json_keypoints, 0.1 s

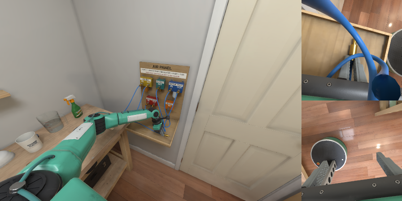R 369 -443 306, 0 0 -100, 0 -100 0, 110. L 673 189 15, 4 -40 -91, -100 -8 -1, 9. Base. Head 26 32. Camera 134 38 668, 77 37 -52, 43 -90 0
{"right": {"points": [369.6, -443.7, 425.7, 369.4, -378.5, 305.8, 369.4, -508.5, 305.6]}, "left": {"points": [668.1, 237.2, 124.9, 658.7, 187.7, 15.0, 687.9, 190.2, 15.2]}, "base": [0.0, 0.0, 0.000], "head": [0.446, 0.550]}

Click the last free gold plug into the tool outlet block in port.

{"right": {"points": [370.5, -443.4, 425.7, 370.1, -378.3, 305.7, 370.1, -508.3, 305.6]}, "left": {"points": [668.8, 237.2, 123.0, 664.0, 188.2, 13.1, 684.2, 189.9, 13.3]}}
